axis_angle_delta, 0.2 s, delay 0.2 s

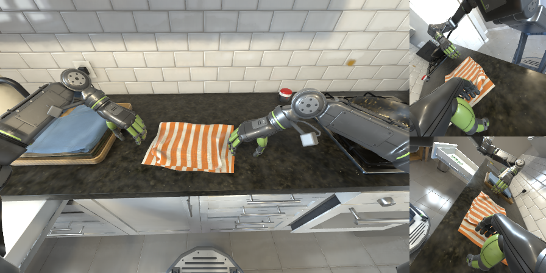R 408 -134 974, 2 4 -100, 11 99 4, 55, tips 15 11 124, 21 82 125, 4 82 125, -13 82 122, -28 85 110. L 472 271 972, -1 -3 -100, 26 97 -3, 56, tips 15 -11 124, 21 -82 125, 4 -82 125, -12 -82 122, -27 -84 110. Base. Head 0 45. Camera 104 0 1355, 71 0 -71, 0 -100 0

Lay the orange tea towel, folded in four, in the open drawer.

right position: 3.6 1.1 0.6; rotation: -0.79 -0.57 0.20 0.3; gripper: 5.5; thumb: 0.0 0.0 0.0; index: -0.1 0.0 0.0; middle: 0.0 0.1 0.0; ring: 0.0 0.0 0.0; little: 0.0 0.0 0.0
left position: -1.1 -2.0 0.7; rotation: -0.01 0.06 1.00 1.4; gripper: 5.6; thumb: 0.0 0.0 0.0; index: 0.0 0.0 0.0; middle: 0.0 0.0 0.0; ring: 0.0 0.0 0.0; little: 0.0 0.0 0.0
base: 0.0 0.0 0.0
head: 0.1 0.0
